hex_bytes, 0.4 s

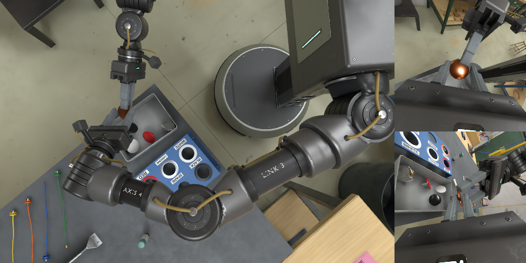R -202 766 119, -16 36 -92, -26 -91 -31, 13. L -212 765 95, 20 62 76, 96 -29 -2, 46. Camera 940, 0 100 5, 100 0 0

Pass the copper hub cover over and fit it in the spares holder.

801807763800800800D9C800800800800800800AAB
